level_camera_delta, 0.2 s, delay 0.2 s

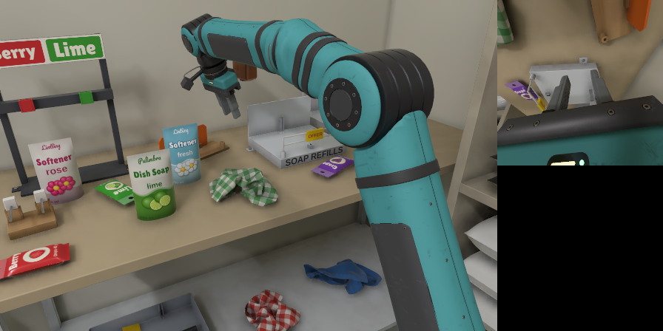R -56 318 1016, 27 94 21, -62 0 78, 35. Base. Camera 457, -1 43 90, 100 2 0

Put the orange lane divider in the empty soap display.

R389504515500489501500 B500500500
